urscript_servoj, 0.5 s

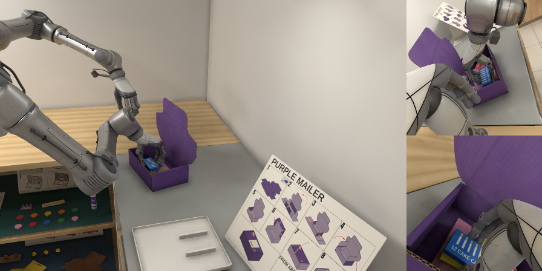R joints 38 6 -64 83 1 -79 72, 604 91 41, 0 0 -100, 100 6 0, 40, tips 14 21 134, 25 77 136, 7 77 136, -11 76 132. L joints 57 76 -73 111 106 -40 -40, 573 296 178, 1 -1 -100, -28 96 -1, 42, tips 14 -22 134, 25 -80 135, 7 -80 135, -11 -81 132. Torso joints 834. Base. Camera 130 -1231 817, 43 80 -43, 89 -46 3
servoj([0.6645, 0.1074, -1.1191, 1.4482, 0.0257, -1.3707, 1.2539]) # right
rq_move(157) # right
set_thumb([0.014, 0.021, 0.134]) # right
set_index([0.025, 0.077, 0.136]) # right
set_middle([0.007, 0.077, 0.136]) # right
set_ring([-0.011, 0.076, 0.132]) # right
servoj([0.9934, 1.3300, -1.2714, 1.9369, 1.8414, -0.6934, -0.6953]) # left
rq_move(152) # left
set_thumb([0.014, -0.022, 0.134]) # left
set_index([0.025, -0.080, 0.135]) # left
set_middle([0.007, -0.080, 0.135]) # left
set_ring([-0.011, -0.081, 0.132]) # left
set_torso([0.834])
set_base([0.000, 0.000, 0.0000])

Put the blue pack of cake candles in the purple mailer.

servoj([0.7003, 0.1218, -1.0696, 1.6113, 0.0662, -1.5390, 1.2168]) # right
rq_move(129) # right
set_thumb([0.013, 0.016, 0.135]) # right
set_index([0.025, 0.085, 0.136]) # right
set_middle([0.007, 0.085, 0.136]) # right
set_ring([-0.011, 0.086, 0.132]) # right
servoj([1.0009, 1.2992, -1.2109, 1.8806, 1.9409, -0.7843, -0.8941]) # left
rq_move(110) # left
set_thumb([0.013, -0.013, 0.134]) # left
set_index([0.025, -0.087, 0.135]) # left
set_middle([0.007, -0.089, 0.135]) # left
set_ring([-0.011, -0.090, 0.132]) # left
set_base([0.000, 0.000, -0.0001])
